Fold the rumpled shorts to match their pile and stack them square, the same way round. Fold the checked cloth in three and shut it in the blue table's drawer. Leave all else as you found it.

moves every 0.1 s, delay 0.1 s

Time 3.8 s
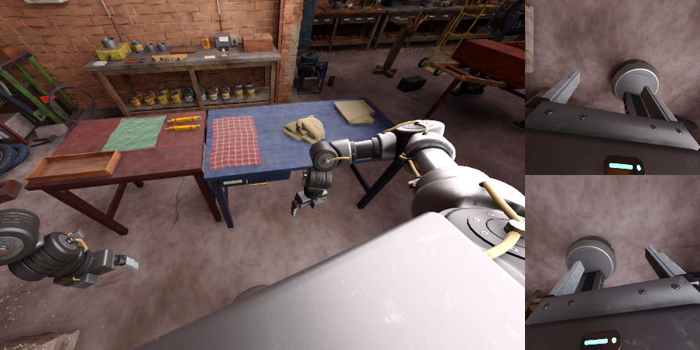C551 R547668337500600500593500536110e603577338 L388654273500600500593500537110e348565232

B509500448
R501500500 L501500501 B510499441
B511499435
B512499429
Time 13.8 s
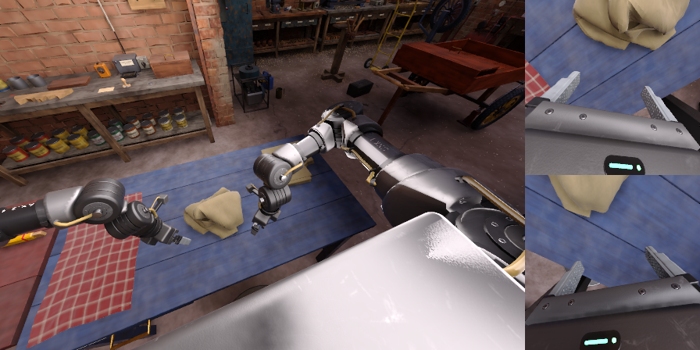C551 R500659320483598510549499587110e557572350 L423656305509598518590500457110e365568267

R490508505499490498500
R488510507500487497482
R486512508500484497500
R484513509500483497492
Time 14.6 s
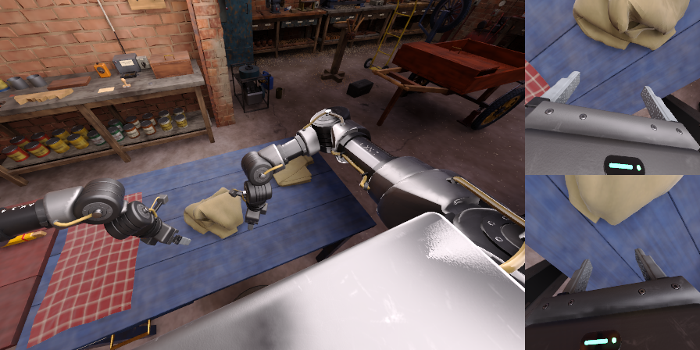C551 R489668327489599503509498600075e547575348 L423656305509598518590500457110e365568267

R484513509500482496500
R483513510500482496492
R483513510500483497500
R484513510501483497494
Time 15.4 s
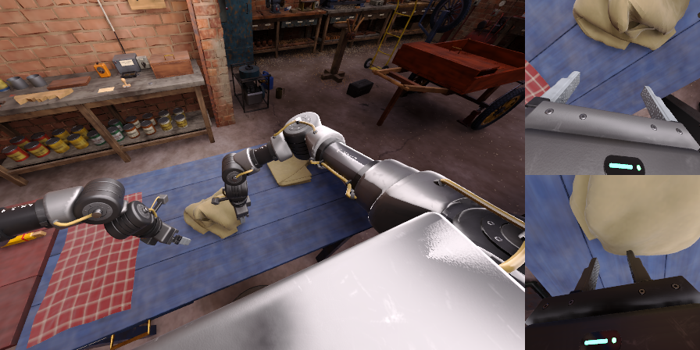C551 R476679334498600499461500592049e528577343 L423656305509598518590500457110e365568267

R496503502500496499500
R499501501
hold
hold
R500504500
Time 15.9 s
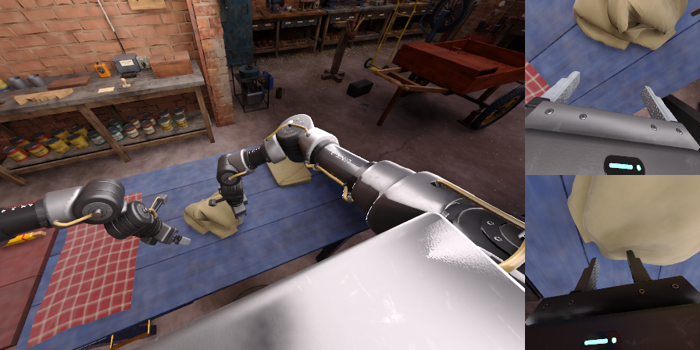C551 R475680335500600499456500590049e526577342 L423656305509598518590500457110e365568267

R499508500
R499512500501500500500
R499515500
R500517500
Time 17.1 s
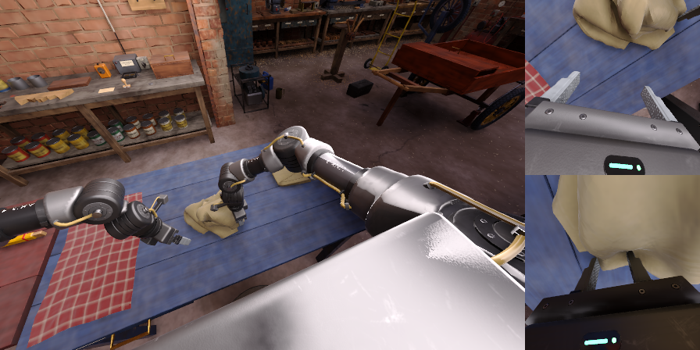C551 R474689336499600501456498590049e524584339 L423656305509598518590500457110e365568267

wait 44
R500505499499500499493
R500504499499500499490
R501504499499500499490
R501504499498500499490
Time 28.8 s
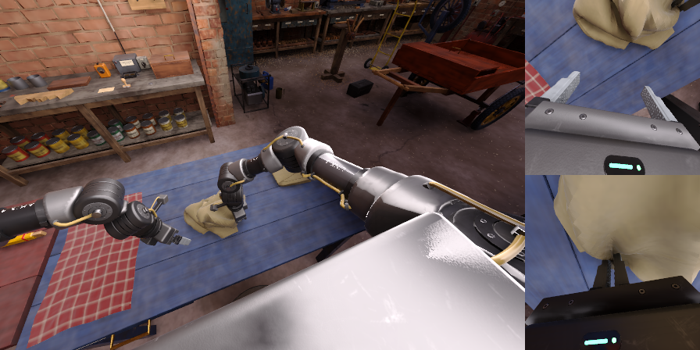C551 R474689336500600500456499590008e523584339 L423656305509598518590500457110e365568267

R502491500e500490504
R502484502
R503477503
R504471504
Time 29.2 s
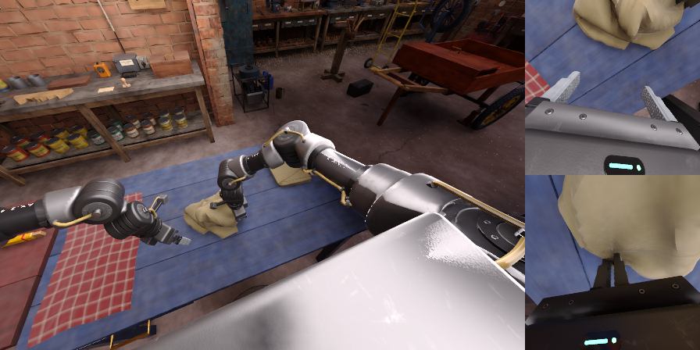C551 R475682336500600500456500590007e525579341 L423656305509598518590500457110e365568267

R504469504500500500495
R504468505500501501500
R504469506500503502500
R504469506499505504500
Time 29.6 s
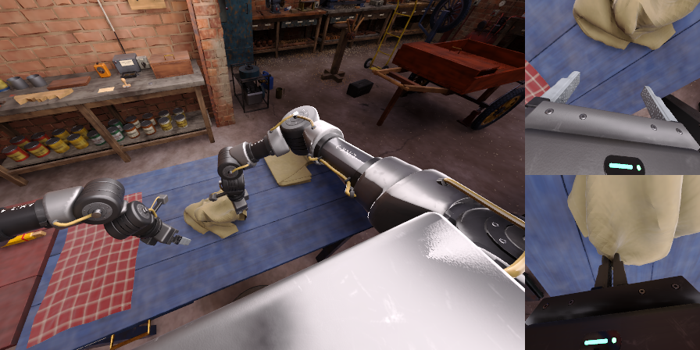C551 R477668339497600500459499591005e530570345 L423656305509598518590500457110e365568267

R505470506498507505500
R505469507498508506500e524480510
R504469508498509506500
R505469508498508506500
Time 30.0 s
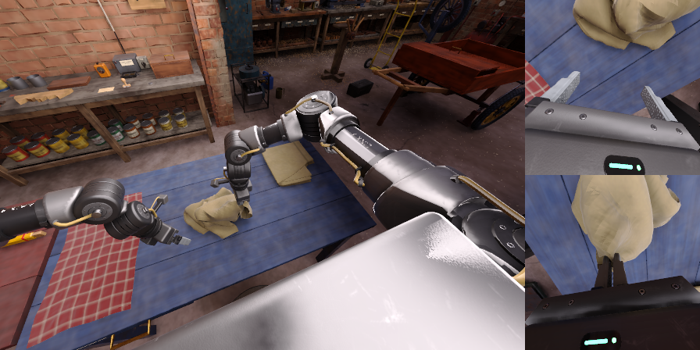C551 R478656342489599499470498595005e539563349 L423656305509598518590500457110e365568267

R505469509499508506500
R506470509499508506500
R506470510498509507500
R507470511498509507500
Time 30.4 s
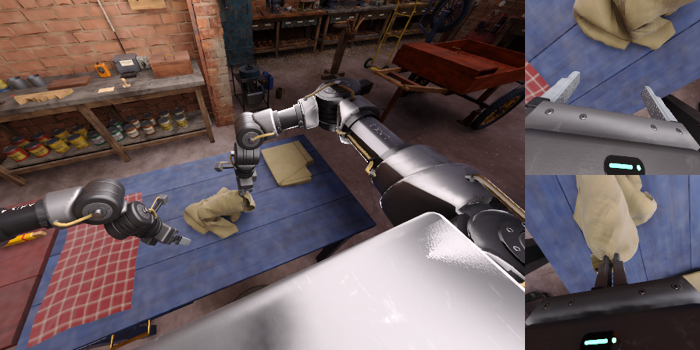C551 R481644345481598499480497598005e551556352 L423656305509598518590500457110e365568267

R507470512498508506500
R507471512499508506500e525483502
R507471512499508506500
R508473511498508506500
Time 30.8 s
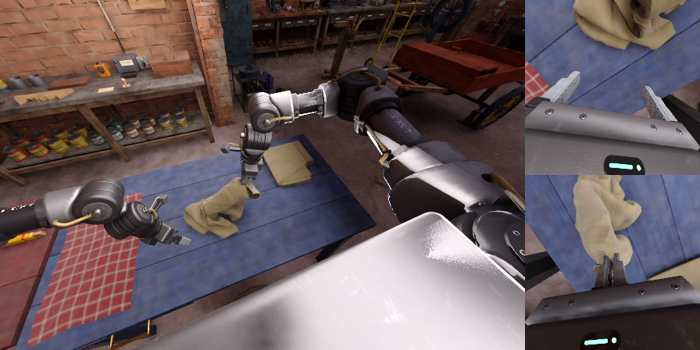C551 R484632350472596500492498600004e562549352 L423656305509598518590500457110e365568267

R507475511498507505500
R506482510499505504500
R504487507500504503500
R502493504
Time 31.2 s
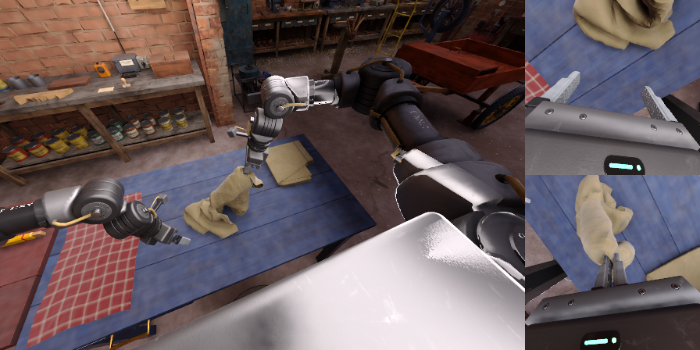C551 R486623354466594501501499600004e569546352 L423655305509598518590500457110e365568267

hold
hold
R500500499
hold
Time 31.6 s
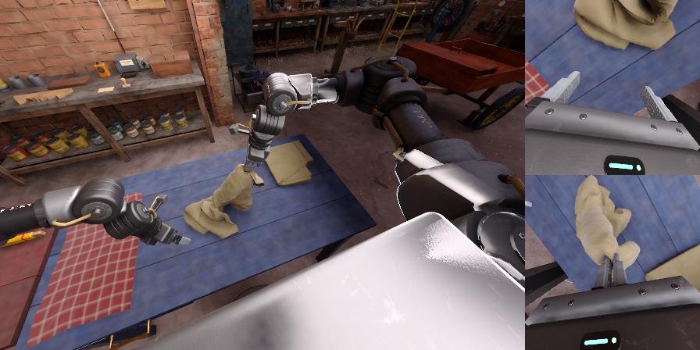C551 R486623355466594501501499600004e570546352 L423655305509598518590500457110e365568267

hold
hold
hold
hold
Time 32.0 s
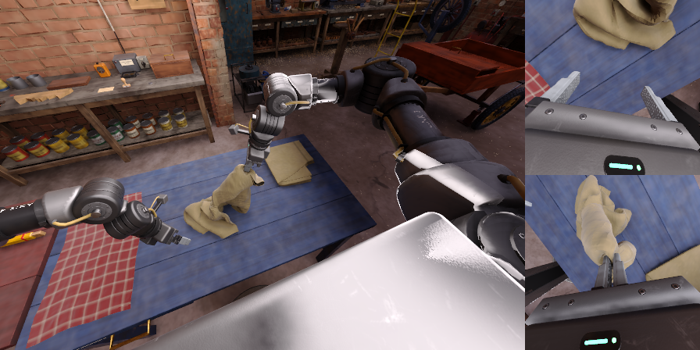C551 R486623354466594501501499600004e570546352 L423655305509598518590500457110e365568267

hold
hold
hold
hold
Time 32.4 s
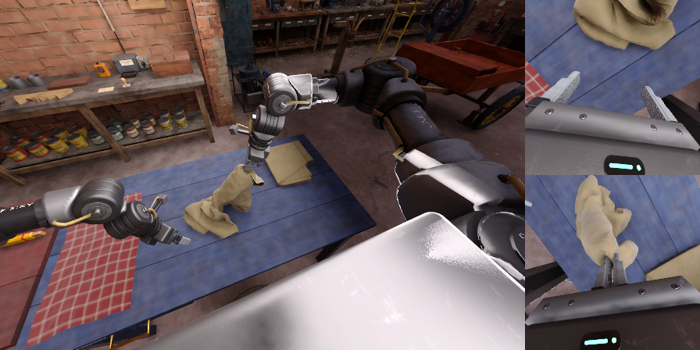C551 R486623354466594501501499600004e570546352 L423655305509598518590500457110e365568267

hold
hold
hold
hold
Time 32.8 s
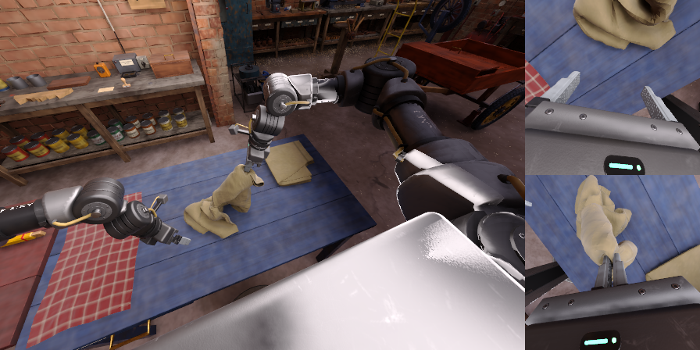C551 R486623354466594501501499600004e570546352 L423655305509598518590500457110e365568267

hold
hold
hold
hold
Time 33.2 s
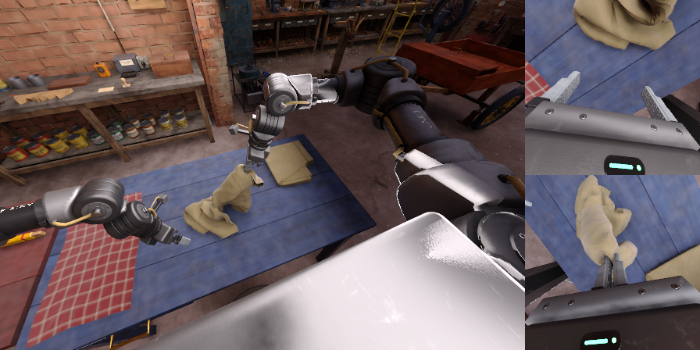C551 R486623354466594501501499600004e570546352 L423655305509598518590500457110e365568267

hold
hold
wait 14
R498493500500501502500 L500499499501500499500
R496486500501502504500 L500498499503501498500
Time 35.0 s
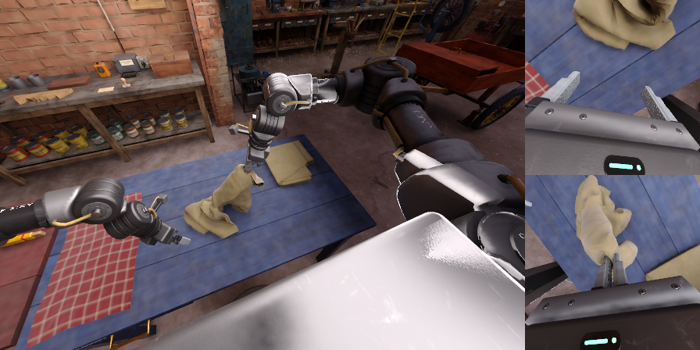C552 R486622354465594501501499600004e570546352 L423655304509598518590500457110e365568266

R493478500501503507500 L499496498505501498500
R491472500502504508500 L499495497506501497500
R489466501502505510500 L499494496507501496500
R488463501502505511500 L498494496508501495500
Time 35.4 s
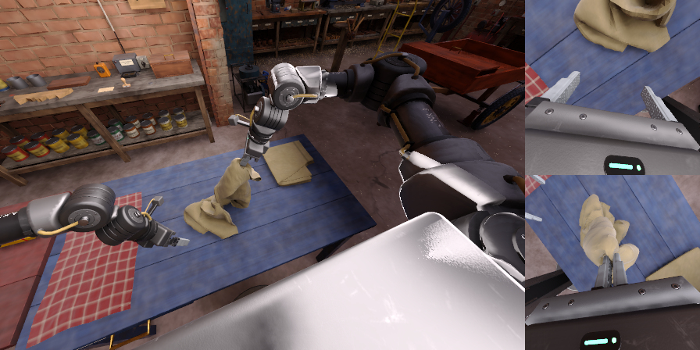C551 R482609355453588506508497600004e574543351 L423653303514595528590499456110e361569260

R488461501502505511500e512487497 L498494495508501495500
R488461501502505511500e512487497 L499493496508501496500
R488461501503505512500e511490497 L499493496508502496500
R488462501503505512500e509492497 L499493496508502495500
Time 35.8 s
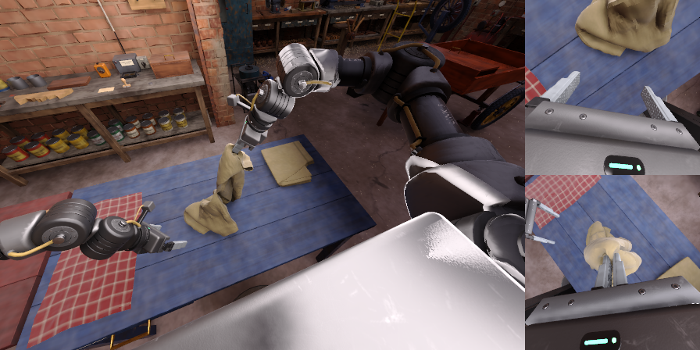C551 R478596355442581512514496599004e579539350 L422651302520591537589499454110e355571249

R488460501503505512500e508491497 L499493495508501495500
R488461500502505511500e506490497 L499493495509501496500
R488460501502505511500e505489497 L498493495509501496500
R489461501502505511500 L498493496508501495500
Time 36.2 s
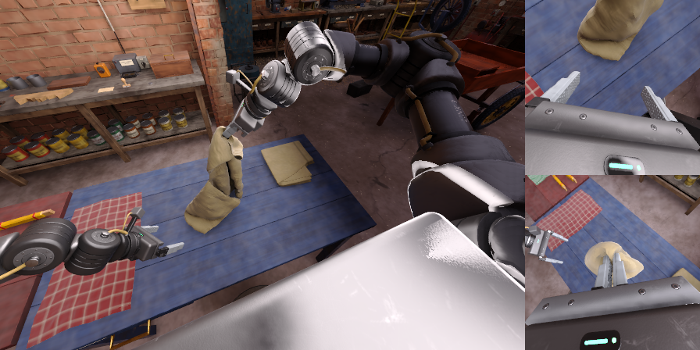C551 R472579356431570519522495597004e581534349 L422648300526584547588499452110e351573236

R489460501503505512500 L499493496508501495500
R489460501503505512500 L500493496508502495500
R490461501503505511500 L499493495508502495500
R489460501503505512500 L498492495509501495500
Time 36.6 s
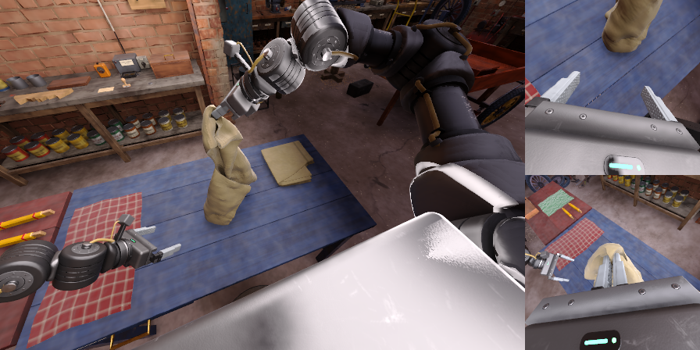C552 R467561356422556528531496595004e581531348 L421645298534576556587499450110e348575223

R489460501503505512500e499490498 L498492495509501496500
R489460501502505512500e498489498 L498492496508501496500
R490463500502504510500e497489498 L499493496508501496500
R491467500502504509500e496492499 L499494496507501496500
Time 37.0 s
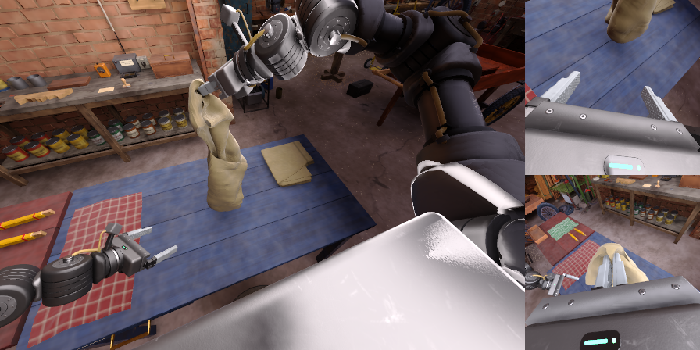C551 R463545357416543534537499593004e580526347 L420642296538566564586500449110e348575213

R493474501502503508500e497494499 L499495497506501497500
R496482501502502506500 L499496498504500498500
R499490501 L500498499502500499500
R500496500
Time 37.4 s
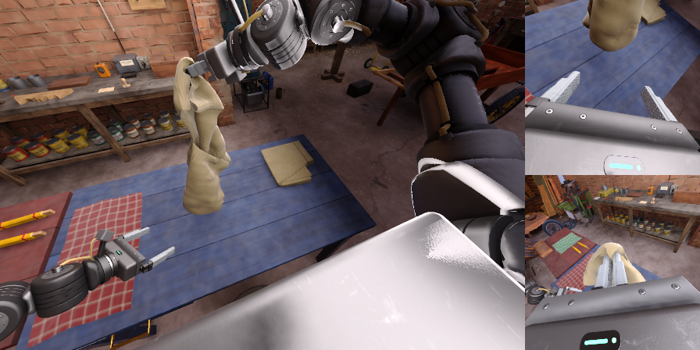C551 R461539357415536537540499592004e580524347 L420641296540562567586500448110e348576208

R500499500500501501500 L500500500
hold
hold
hold
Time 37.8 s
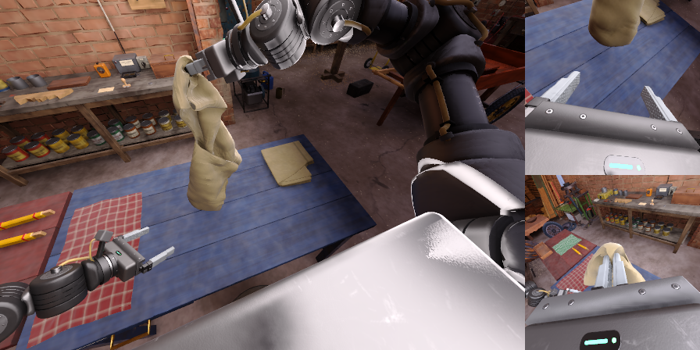C552 R461539357415536538540500591004e579524347 L420641296540562567586500448110e348575208

hold
hold
hold
hold
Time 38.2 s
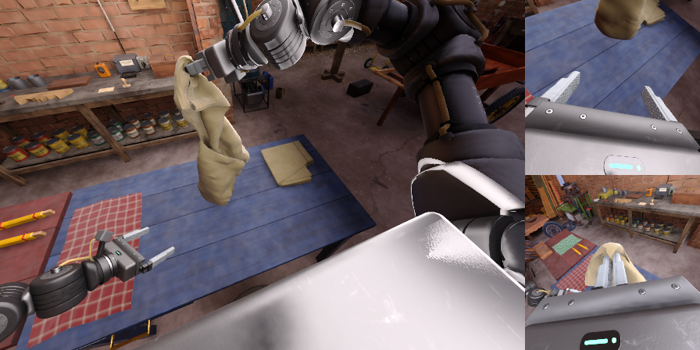C552 R461539357415536538540500591004e579524347 L420641296540562567586500448110e348575208

hold
hold
hold
R501499500
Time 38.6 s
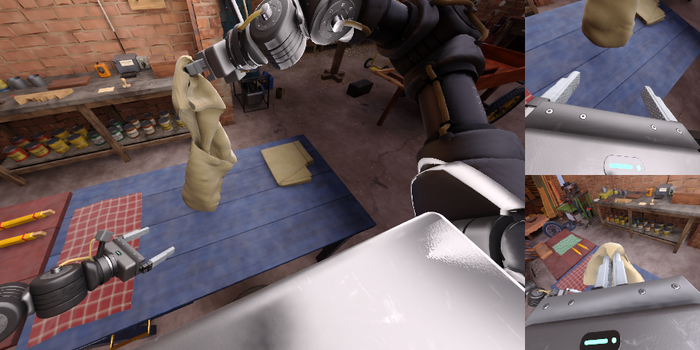C551 R461539357415536538540500592004e579524347 L420641296540562567586500448110e348575208

hold
hold
hold
hold
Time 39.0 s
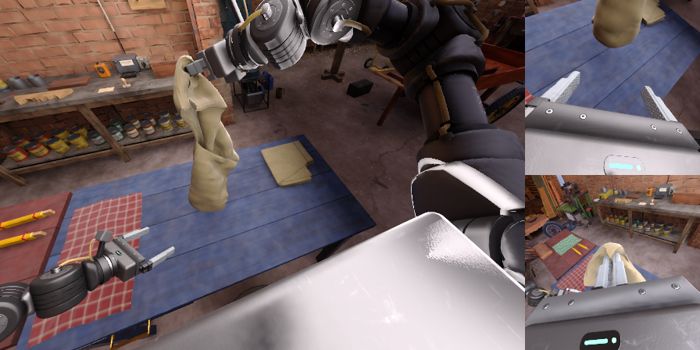C551 R461539357415536538540500592004e579524347 L420641296540562567586500448110e348575208

hold
hold
hold
hold
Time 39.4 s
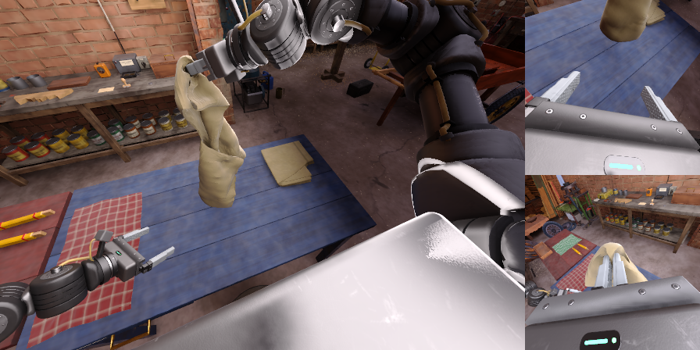C551 R461539357415536538540500591004e579524347 L420641296540562567586500448110e348575208

hold
hold
hold
hold
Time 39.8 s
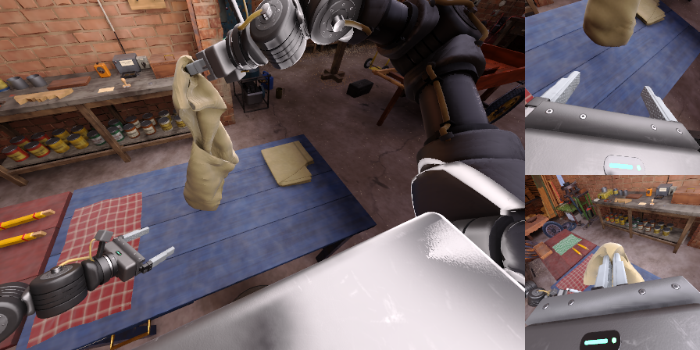C551 R461539357415536538540500591004e579524347 L420641296540562567586500448110e348575208

hold
hold
hold
hold
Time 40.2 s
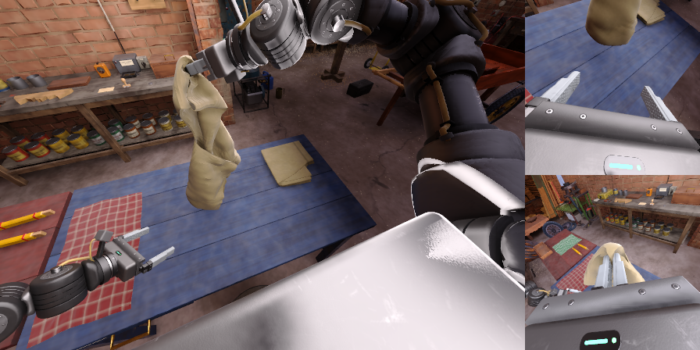C551 R461539357415536538540500591004e579524347 L420641296540562567586500448110e348575208

hold
hold
hold
hold
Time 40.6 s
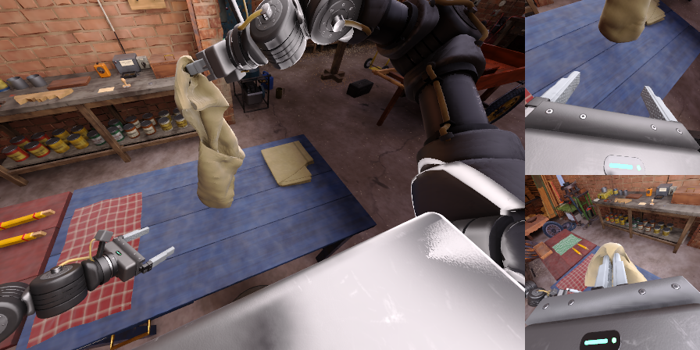C551 R461539357415536538540500591004e579524347 L420641296540562567586500448110e348575208

hold
hold
hold
hold
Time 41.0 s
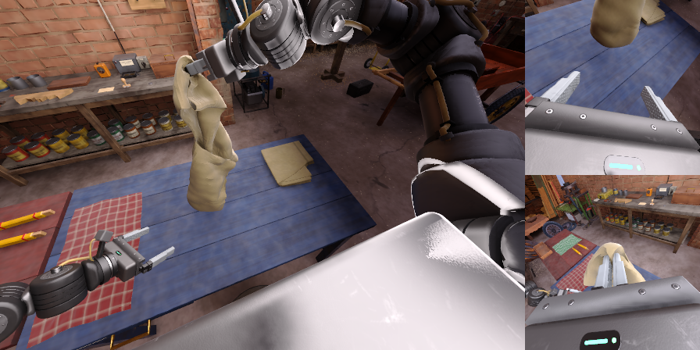C551 R461539357415536538540500592004e579524347 L420641296540562567586500448110e348575208

hold
hold
hold
hold
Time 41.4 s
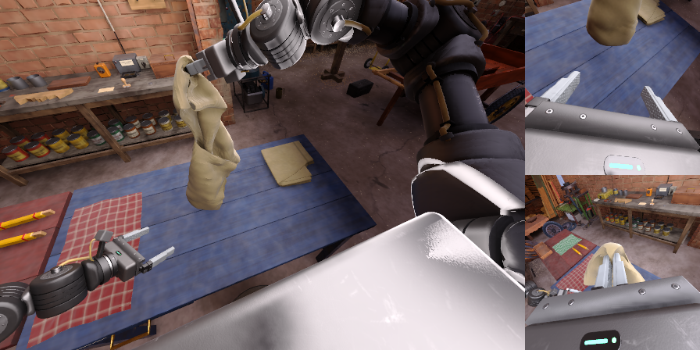C551 R461539357415536538540500591004e579524347 L420641296540562567586500448110e348575208

hold
hold
hold
hold
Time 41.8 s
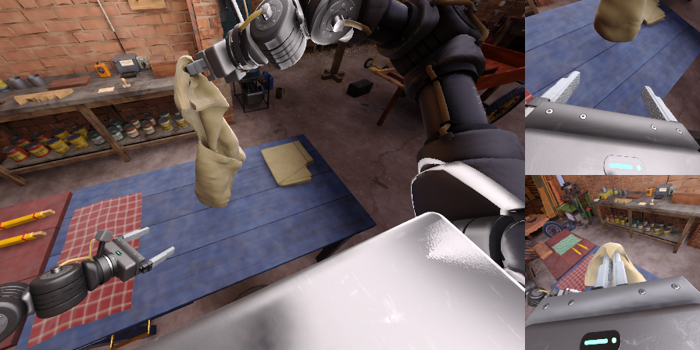C551 R461539357415536538540500591004e579524347 L420641296540562567586500448110e348575208

hold
hold
hold
hold
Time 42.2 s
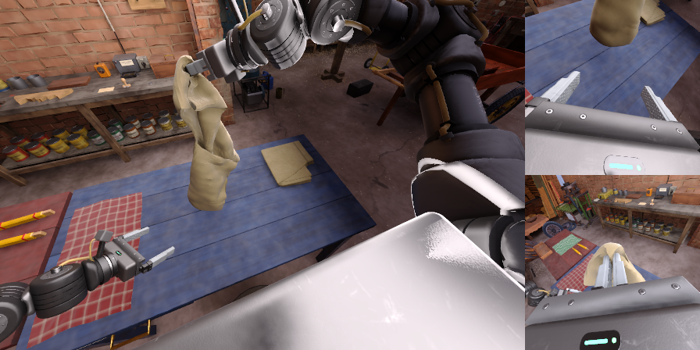C551 R461539357415536538540500591004e579524347 L420641296540562567586500448110e348575208

hold
hold
hold
hold
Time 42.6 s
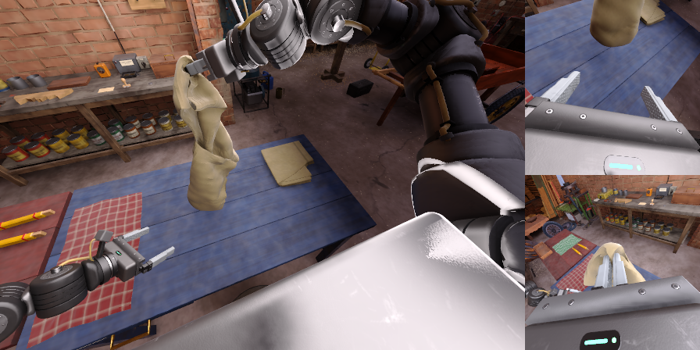C551 R461539357415536538540500591004e579524347 L420641296540562567586500448110e348575208

hold
hold
hold
hold
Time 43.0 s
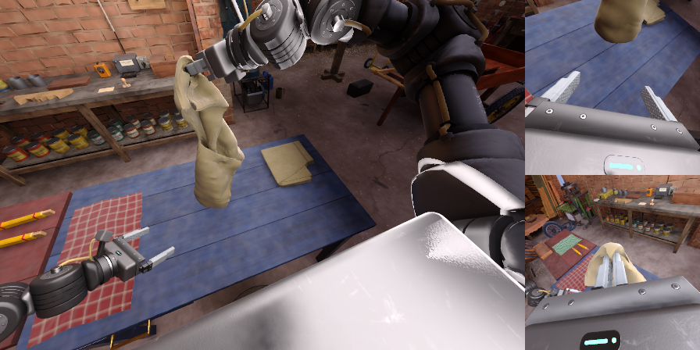C551 R461539357415536538540500591004e579524347 L420641296540562567586500448110e348575208

hold
hold
hold
hold
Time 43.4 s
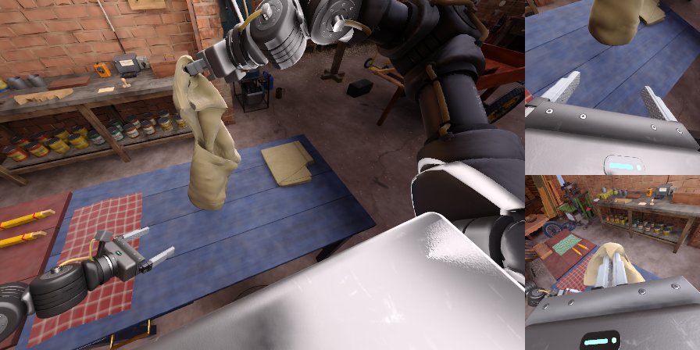C551 R461539357415536538540500591004e579524347 L420641296540562567586500448110e348575208

hold
hold
hold
hold
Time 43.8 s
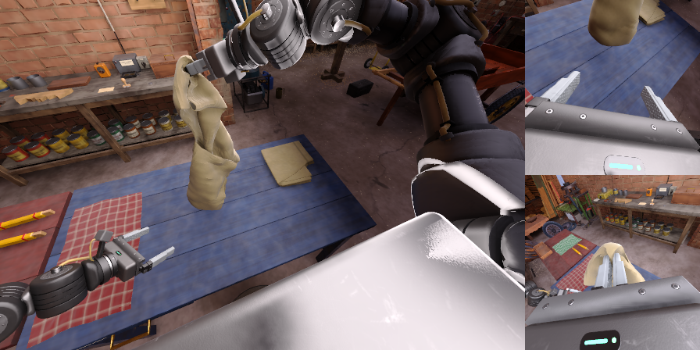C551 R461539357415536538540500591004e579524347 L420641296540562567586500448110e348575208

hold
hold
hold
hold
